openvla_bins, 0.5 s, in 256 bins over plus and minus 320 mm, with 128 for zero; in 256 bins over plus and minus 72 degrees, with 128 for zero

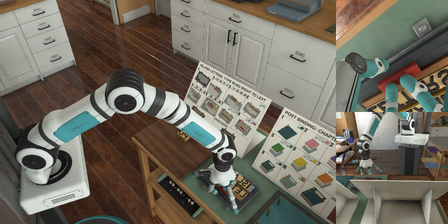R 206 305 1134, 5 73 68, 75 -48 45, 25, tips 0 -21 147, 110 -36 131, 12 16 146, -12 17 147, -110 -36 131. Base. Camera 1057, -5 -73 -68

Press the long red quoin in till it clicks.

128 132 131 128 128 128 40 128 128 128 128 128 128 128 128 128 128 128 128 127 128 127 128 128 128
